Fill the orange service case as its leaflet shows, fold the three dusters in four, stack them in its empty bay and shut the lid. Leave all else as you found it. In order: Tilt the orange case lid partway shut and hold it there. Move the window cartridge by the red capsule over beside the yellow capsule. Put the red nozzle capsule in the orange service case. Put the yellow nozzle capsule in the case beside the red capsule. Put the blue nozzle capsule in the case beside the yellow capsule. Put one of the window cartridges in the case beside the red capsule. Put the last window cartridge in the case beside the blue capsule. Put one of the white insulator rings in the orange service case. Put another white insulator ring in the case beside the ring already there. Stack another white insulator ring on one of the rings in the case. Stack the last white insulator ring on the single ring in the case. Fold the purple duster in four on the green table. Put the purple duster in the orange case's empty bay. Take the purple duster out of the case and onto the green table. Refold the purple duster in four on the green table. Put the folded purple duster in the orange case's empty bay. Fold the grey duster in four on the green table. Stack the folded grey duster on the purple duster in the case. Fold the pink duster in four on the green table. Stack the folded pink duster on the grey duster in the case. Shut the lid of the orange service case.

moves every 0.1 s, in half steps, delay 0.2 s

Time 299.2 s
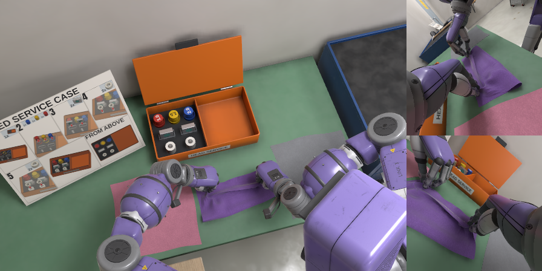C566 R544817353493598516460483590002t515538624i524554626m506555625r490542559e619747358 L501818346501600501403502476002t515460625i521444627m503443627r486442623e454740280

R500496500t500495500 Li500492500m500495499r501494499
Ri500502500r500500501 Lt500502500i500498499
R500498500
R500498500
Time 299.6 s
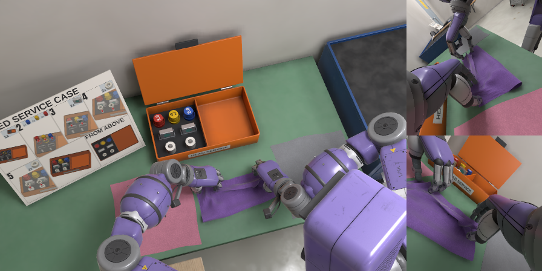C566 R544816353493598516460483590036t515521624i524572625m506572625r490540566e620747358 L501818346501600501403502476036t515479624i521427626m504428625r488428621e454740280

Lt500499500
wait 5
L501498502
hold
L500500500
